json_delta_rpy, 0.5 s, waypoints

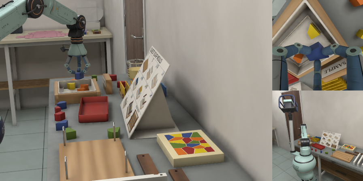R 439 498 98, -2 -2 -100, 96 29 -2, 30, tips 0 -25 133, 18 9 133, -21 12 133. Base. Camera 241 -1685 586, 21 94 -26, 97 -23 -3

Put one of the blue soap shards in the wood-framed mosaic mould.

{"arm": {"position": {"x": 0.4, "y": 12.2, "z": -18.0}, "rotation": {"roll": 0.5, "pitch": -0.3, "yaw": -0.1}, "grip": 0.11, "thumb": {"thumb_x": 0.0, "thumb_y": 4.0, "thumb_z": -2.3}, "index": {"index_x": -1.9, "index_y": -0.4, "index_z": -0.7}, "middle": {"middle_x": 6.1, "middle_y": -6.9, "middle_z": -5.1}}, "base": {"forward": 0.1, "left": -0.1, "turn_left": 0.0}}
